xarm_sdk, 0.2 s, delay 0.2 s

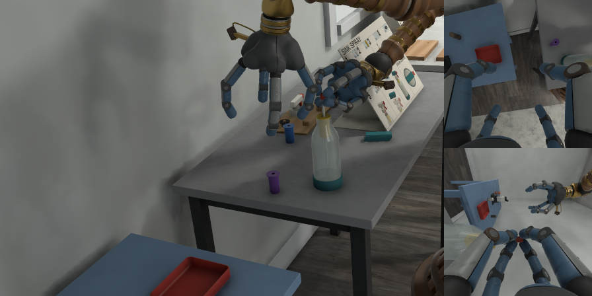R 564 82 253, 69 72 3, 49 -51 71, 13, tips 0 -15 179, 17 0 179, 0 18 179, -15 0 179. L 734 338 336, 17 -12 -98, -1 -99 12, 128, tips 0 74 179, 74 0 179, 0 -74 179, -73 0 179. Base. Camera 832 1551 809, 1 -91 -41, -99 5 -13
right.set_servo_cartesian([563.8, 82.1, 253.4, 87.5, -44.8, 137.8])
right.set_gripper_position(57)
right.move_thumb(0.0, -14.8, 178.9)
right.move_index(17.3, 0.0, 178.8)
right.move_middle(0.1, 17.9, 178.7)
right.move_ring(-15.2, 0.0, 179.0)
left.set_servo_cartesian([733.5, 338.3, 336.1, 173.1, -9.8, 0.6])
left.set_gripper_position(556)
left.move_thumb(0.0, 73.9, 179.0)
left.move_index(73.5, 0.0, 178.9)
left.move_middle(0.0, -73.5, 178.9)
left.move_ring(-73.5, 0.0, 178.9)
base.move(0.0, 0.0, 0.0)

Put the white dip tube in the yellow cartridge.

right.set_servo_cartesian([564.3, 82.5, 229.2, 88.1, -44.9, 137.4])
right.set_gripper_position(0)
right.move_thumb(0.0, -8.0, 175.2)
right.move_index(8.4, 2.9, 173.8)
right.move_middle(2.2, 9.1, 174.4)
right.move_ring(-8.2, -3.0, 175.0)
left.set_servo_cartesian([733.5, 338.3, 336.0, 173.1, -9.8, 0.6])
left.set_gripper_position(557)
left.move_thumb(0.0, 73.3, 178.7)
left.move_index(74.2, 0.0, 178.9)
left.move_middle(0.0, -74.2, 178.9)
left.move_ring(-74.2, 0.0, 178.9)
base.move(0.1, 0.0, 0.0)
